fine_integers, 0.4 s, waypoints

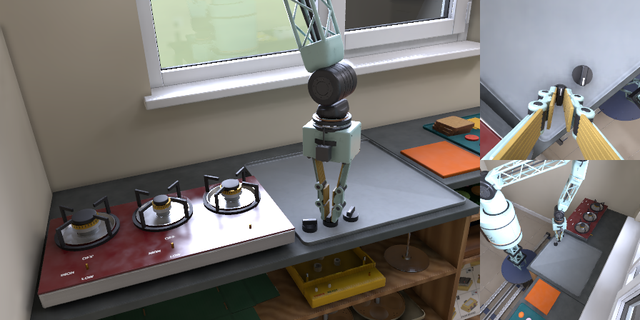R 279 -412 803, 0 0 -100, -64 77 1, 16. Base. Camera 749 416 1409, -25 -87 -43, -95 31 -7
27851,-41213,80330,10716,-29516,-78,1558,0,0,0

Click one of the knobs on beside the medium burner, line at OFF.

27822,-41248,80145,10710,-29529,-15,0,16,-1,1
